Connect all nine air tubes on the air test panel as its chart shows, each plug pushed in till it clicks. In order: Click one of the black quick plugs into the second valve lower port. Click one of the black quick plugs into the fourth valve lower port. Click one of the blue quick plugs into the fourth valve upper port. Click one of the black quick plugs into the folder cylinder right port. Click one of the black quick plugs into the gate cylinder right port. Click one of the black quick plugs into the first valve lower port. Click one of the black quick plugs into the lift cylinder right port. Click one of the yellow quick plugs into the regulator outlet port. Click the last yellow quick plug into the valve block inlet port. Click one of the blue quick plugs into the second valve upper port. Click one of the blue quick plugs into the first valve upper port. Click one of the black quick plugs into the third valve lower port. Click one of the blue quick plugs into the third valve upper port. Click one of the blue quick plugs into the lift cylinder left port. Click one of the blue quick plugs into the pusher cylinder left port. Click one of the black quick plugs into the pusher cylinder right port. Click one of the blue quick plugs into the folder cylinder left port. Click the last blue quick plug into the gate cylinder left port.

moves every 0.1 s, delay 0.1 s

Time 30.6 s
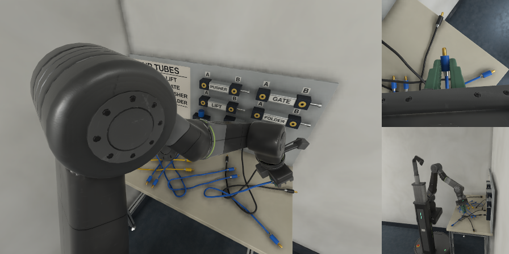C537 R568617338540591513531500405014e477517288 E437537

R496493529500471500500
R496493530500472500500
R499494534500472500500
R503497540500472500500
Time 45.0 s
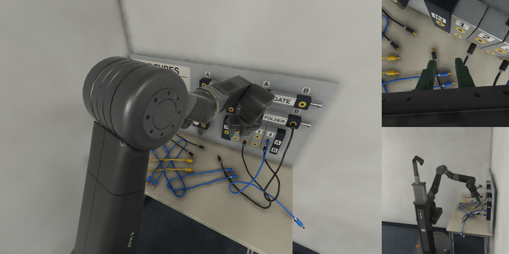C537 R542611386496591542600500510033e479524302 E437537

R476550508500497500500
R484548506500498500500
R493540503
R497529500
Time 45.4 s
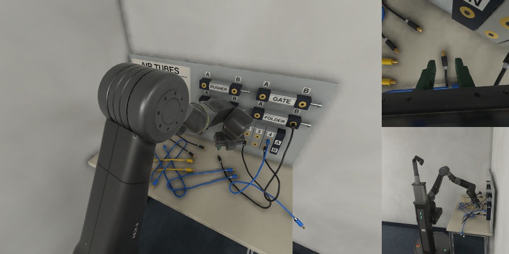C537 R533633389494591542599500514033e480527309 E437537

R498515499
hold
hold
hold
R499506499502498500500
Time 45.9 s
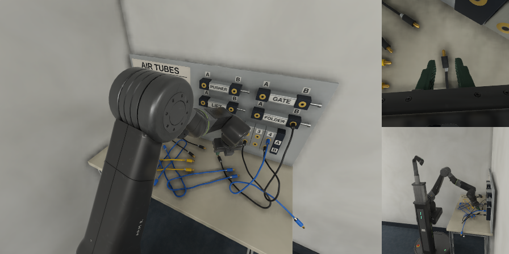C537 R533638389494591542599500514033e482530312 E437537

R498513499505496501500
R498520500505496501500
R498523500504497501500
R498521501
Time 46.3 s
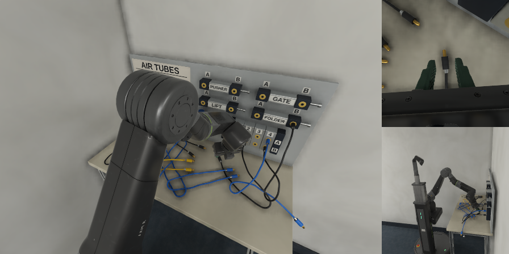C537 R532643389492588546598500518033e484532313 E437537

R498516501
R498508501
hold
R499499499
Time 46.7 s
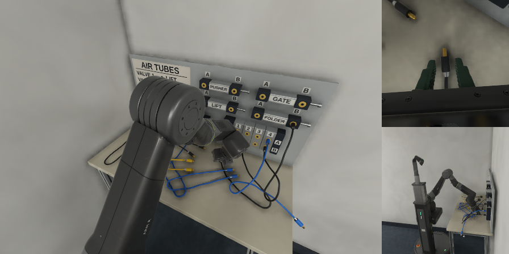C537 R532651390491587548598500519033e487535316 E437537

hold
R499499499500500500468
hold
hold
hold
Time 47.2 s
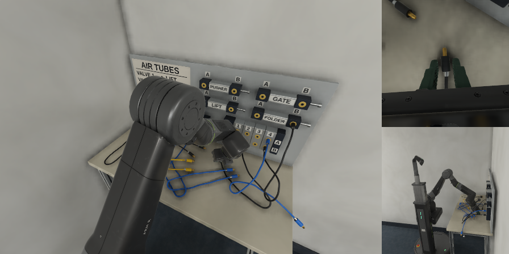C537 R532651390490587548598500519015e487535316 E437537

hold
hold
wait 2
R501485499500501500500
R504469498500502500500
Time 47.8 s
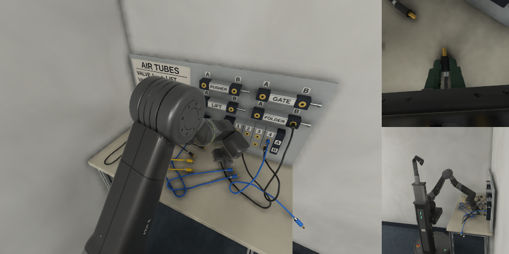C537 R532650390490587548598500519014e487535316 E437537

R506452497500503499500
R507443497499504499500
R507438497499505500500
R507438496499505500500
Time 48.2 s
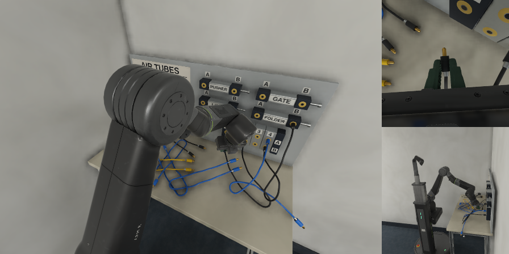C537 R535629389494588548599500514014e482528308 E437537

R509438496499505500500
R511438495499506500500
R515440492499508500500
R520442488499511500500
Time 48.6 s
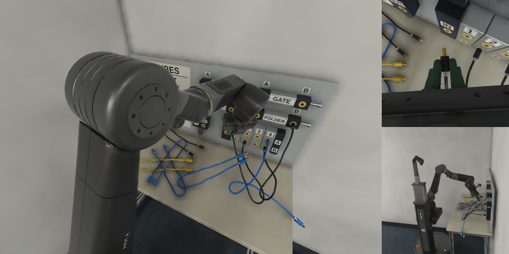C537 R540603387498588547600500505014e476522300 E437537

R529450482499515500500
R538458477498519500500
R545466472497520500500
R548471470497520500500
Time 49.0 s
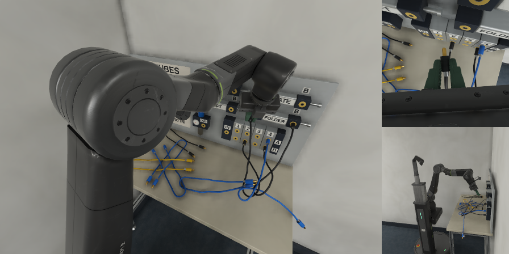C537 R554582378508589544598500481014e476519295 E437537

R548474469498517500500
R547474470499513500500
R546476476499510500500
R543482486499508500500
